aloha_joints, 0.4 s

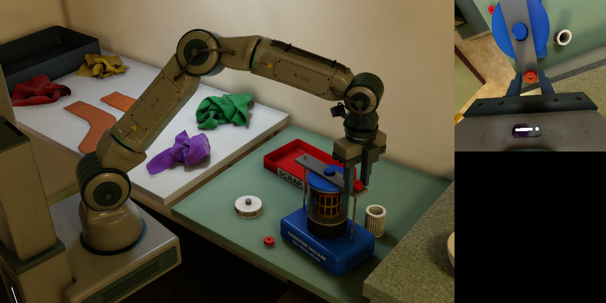R joints 21 39 -43 75 26 75 37, 459 -433 1021, 0 0 -100, 98 -19 0, 35. Torso joints 470. Base. Camera -426 -1059 1792, 54 65 -54, 75 -66 -5
[0.367, 0.677, -0.757, 1.316, 0.456, 1.317, 0.646, 0.32, 0.470, 0.000, 0.000, 0.000]

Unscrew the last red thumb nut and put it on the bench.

[0.269, 0.750, -0.962, 1.316, 0.604, 1.372, 1.483, 0.32, 0.470, 0.000, 0.000, 0.000]
